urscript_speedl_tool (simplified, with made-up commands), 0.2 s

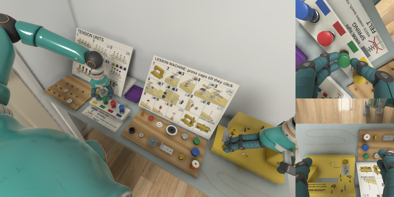R 339 411 142, 0 100 0, -90 0 44, 126, tips 0 -75 146, 12 74 147, -12 74 147. L -204 582 503, 0 100 0, -93 0 -36, 20, tips 0 19 145, 12 -18 147, -12 -17 147. Base. Camera 656, 4 75 66, 100 -6 0

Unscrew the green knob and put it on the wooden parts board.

right: speedl(in_tool([0.000, 0.000, 0.000, 0.00, 0.00, 0.00]), a=5)
right: rq_move(0)
right: set_thumb([0.000, 0.000, 0.000])
right: set_index([0.000, 0.000, 0.000])
right: set_middle([0.000, 0.000, 0.000])
left: speedl(in_tool([0.006, 0.001, 0.000, 0.01, 0.00, -0.77]), a=5)
left: rq_move(246)
left: set_thumb([0.000, -0.006, 0.001])
left: set_index([0.000, 0.007, -0.004])
left: set_middle([0.000, 0.000, -0.003])
set_base([0.000, 0.000, 0.00])
